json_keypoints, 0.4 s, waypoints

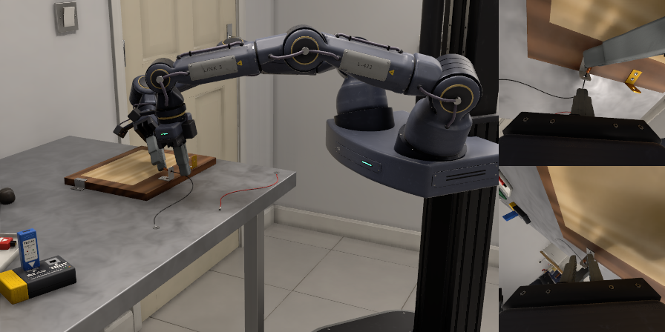R 654 -93 904, 8 81 -59, -55 -45 -70, 20. L 609 -34 897, -17 5 -98, -62 -78 7, 0. Camera 1016 1336 1372, -36 -88 -31, -92 38 -1
{"right": {"points": [645.1, -189.8, 974.0, 665.5, -83.9, 917.7, 643.1, -102.3, 889.5]}, "left": {"points": [629.8, -40.7, 1015.4, 602.6, -42.1, 898.1, 615.1, -26.5, 896.7]}}

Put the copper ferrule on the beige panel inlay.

{"right": {"points": [643.2, -187.1, 973.8, 662.3, -82.5, 915.3, 642.0, -99.3, 890.1]}, "left": {"points": [629.7, -40.5, 1015.4, 602.5, -42.0, 898.1, 614.9, -26.4, 896.7]}}
